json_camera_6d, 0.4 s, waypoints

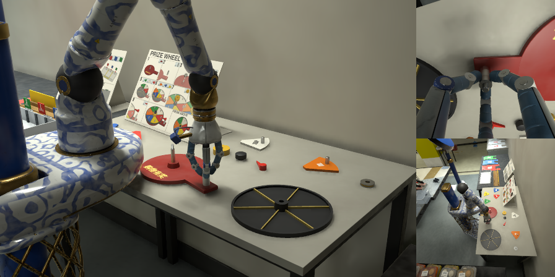R -6 88 1252, 2 94 35, -7 -35 93, 15, tips 0 -16 146, 13 8 146, -13 8 146. Base. Camera 576, -2 -94 -35
{"arm": {"position": [-0.006, 0.088, 1.252], "rotation": [-0.997, 0.046, -0.054, -0.067, -0.351, 0.934], "gripper": 0.015, "thumb": [0.000, -0.016, 0.146], "index": [0.013, 0.008, 0.146], "middle": [-0.013, 0.008, 0.146]}, "base": [0.000, 0.000, 0.000]}

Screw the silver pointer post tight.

{"arm": {"position": [-0.006, 0.087, 1.252], "rotation": [-0.649, -0.242, 0.721, 0.760, -0.251, 0.599], "gripper": 0.000, "thumb": [0.000, -0.007, 0.142], "index": [0.002, 0.002, 0.140], "middle": [-0.003, 0.001, 0.140]}, "base": [0.000, 0.000, 0.000]}
